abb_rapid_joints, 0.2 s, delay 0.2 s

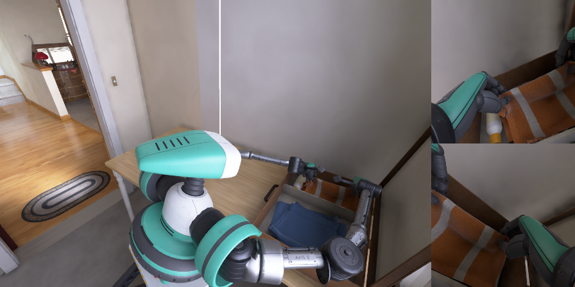R joints 101 43 -71 59 82 -45 -5, 802 -291 95, 27 9 -96, 92 28 28, 0, tips 14 46 121, 24 58 125, 4 61 125, -13 55 121, -27 56 109. L joints 114 -4 -97 55 47 -61 93, 754 -120 93, 32 -23 -92, -93 -27 -26, 0, tips 20 -43 123, 21 -58 127, 4 -51 123, -12 -49 122, -27 -50 109. Torso joints 101. Base. Camera -138 -452 785, 54 68 -50, 78 -63 -1
T_ROB_R: MoveAbsJ [101.2,43.3,-71.1,58.7,82.4,-44.9,-5.1], vmax, fine, tool0;
T_ROB_R: g_MoveTo 0.0;
T_ROB_R: Set_thumb [13.9,46.0,121.1];
T_ROB_R: Set_index [23.8,58.5,125.2];
T_ROB_R: Set_middle [3.9,61.0,125.2];
T_ROB_R: Set_ring [-12.8,54.9,121.3];
T_ROB_R: Set_little [-27.3,56.4,109.3];
T_ROB_L: MoveAbsJ [113.8,-3.6,-96.7,55.0,46.5,-61.3,93.5], vmax, fine, tool0;
T_ROB_L: g_MoveTo 0.0;
T_ROB_L: Set_thumb [20.5,-43.4,123.2];
T_ROB_L: Set_index [20.7,-58.5,126.7];
T_ROB_L: Set_middle [4.4,-51.2,123.4];
T_ROB_L: Set_ring [-12.4,-49.1,121.8];
T_ROB_L: Set_little [-27.5,-50.4,109.3];
Set_torso [100.9];
Set_base [0.0,0.0,0.0];

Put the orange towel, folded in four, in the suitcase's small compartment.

T_ROB_R: MoveAbsJ [100.7,42.1,-71.1,56.9,82.4,-43.9,-6.1], vmax, fine, tool0;
T_ROB_R: Set_thumb [19.1,70.0,107.9];
T_ROB_R: Set_index [20.4,40.6,117.4];
T_ROB_R: Set_middle [4.3,52.0,121.2];
T_ROB_R: Set_ring [-12.8,55.3,121.6];
T_ROB_R: Set_little [-27.3,56.3,109.4];
T_ROB_L: MoveAbsJ [111.9,-4.0,-95.2,53.6,44.0,-60.9,92.7], vmax, fine, tool0;
T_ROB_L: Set_thumb [19.5,-73.3,107.2];
T_ROB_L: Set_index [19.6,-35.0,116.4];
T_ROB_L: Set_middle [4.8,-46.0,120.9];
T_ROB_L: Set_ring [-12.4,-49.6,121.8];
Set_torso [102.0];
Set_base [0.0,0.1,0.0];
